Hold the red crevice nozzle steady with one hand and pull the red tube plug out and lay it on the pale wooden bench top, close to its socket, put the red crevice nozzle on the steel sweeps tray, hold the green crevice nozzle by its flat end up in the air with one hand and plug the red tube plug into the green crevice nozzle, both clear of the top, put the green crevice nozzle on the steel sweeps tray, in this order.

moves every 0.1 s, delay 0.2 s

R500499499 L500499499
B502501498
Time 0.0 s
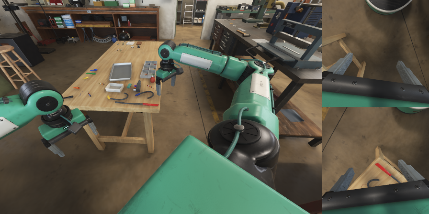C543 R509606397501600500433500426110e594563362 L427604312500600500433500426110e371560238 E452543

B506503492
B512507485
B518511477
B525514469
B531516461
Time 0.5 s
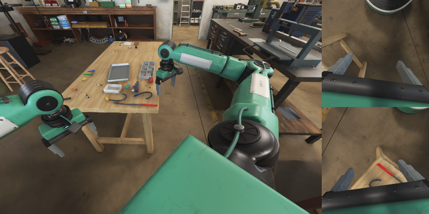C543 R509606397500600500433500426110e593563362 L426604312499600500433500426110e370560238 E452543

B537519454
B541522447
B546524442
B552527435
B556528431
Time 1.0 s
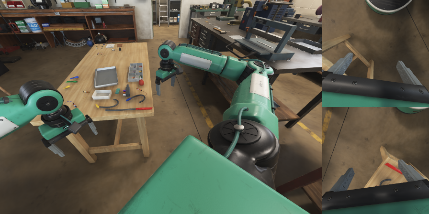C543 R509606397501600500433500426110e594563362 L426604312500600500433500426110e371560239 E452543

B559529426
B562530422
B565532418
B566533417
B567533417
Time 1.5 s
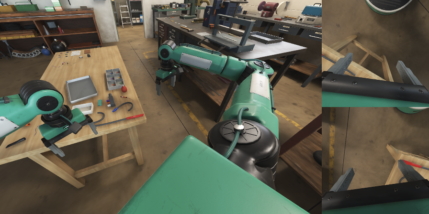C543 R509606397501600500433500426110e594563362 L427604312500600500433500426110e371560239 E452543

R501498498 B569534415
B568533416
B568533416
B568533416
B565532419
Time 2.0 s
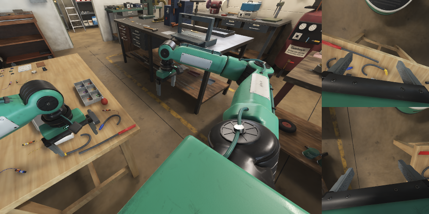C543 R509606397501600500433500426110e594563362 L427604312500600500433500426110e371560239 E452543

B561530424
B558529427
B555528430
B551526436
B546524442
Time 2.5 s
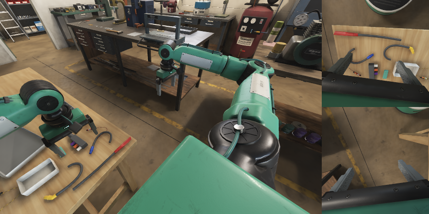C543 R509606397501600500433500426110e595563362 L427604312500600500433500426110e371560239 E452543

B541521448
L501499498 B535519455
B530516462
B524513470
B518510478
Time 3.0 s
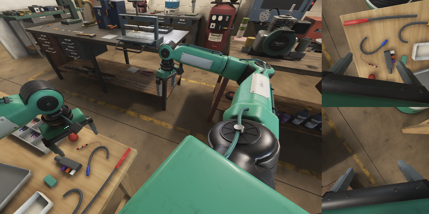C543 R510606397501600500433500426110e595563362 L427604312500600500433500426110e371559238 E452543

B511507486
hold
hold
hold
hold
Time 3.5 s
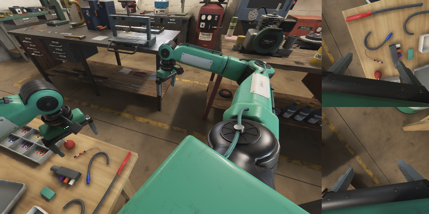C543 R509606397501600500433500426110e595563362 L427604312500600500433500426110e371560238 E452543

hold
hold
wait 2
E506501
E526503
E557506
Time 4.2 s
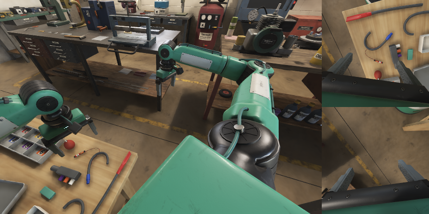C543 R509606397501600500433500426110e594563362 L427604312500600500433500426110e371560238 E452543

E592510
E621514
E640516
E646517
E639516
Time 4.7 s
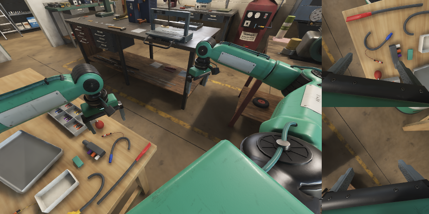C546 R572605382500600499410500457110e638562317 L464603335500600500410500457110e384559288 E475546

E620513
E588510
hold
hold
hold
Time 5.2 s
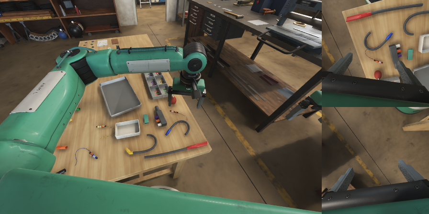C550 R649604310500600499402500519110e663561219 L534602337500600500402500520110e442557347 E511550

hold
hold
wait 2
R495500500501498500460 L499501497501502499460
R490501500501495500460 L499503495502505499460
R482502501503490500460 L500506490503509498460
